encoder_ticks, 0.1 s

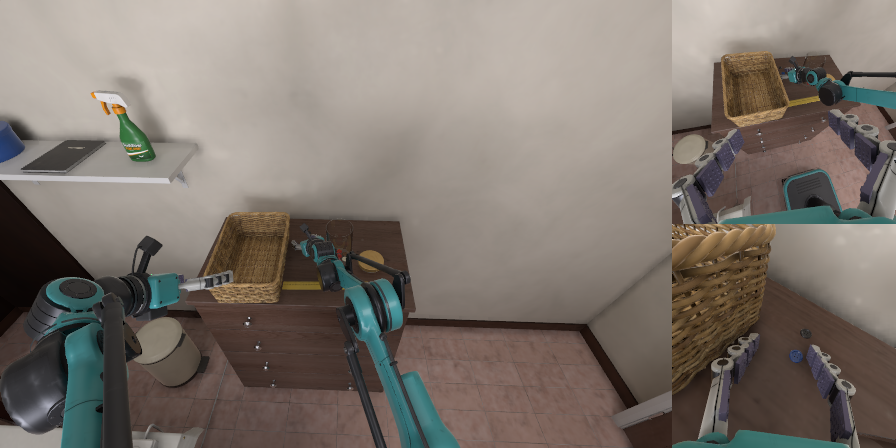R joints -21 78 130 9 35 169, 873 165 24, 74 37 -56, 45 -89 0, 72. L joints 41 -22 107 45 68 131, 425 300 366, 70 -25 -66, -9 -96 26, 116. Torso joints 309. Camera 58 5 872, 74 3 -68, 4 -100 0
1812,2937,3524,2149,2441,3974,72,2516,1799,3268,2555,2826,3539,116,309

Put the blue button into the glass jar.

1812,2948,3527,2149,2440,3974,72,2516,1799,3268,2555,2827,3539,116,309
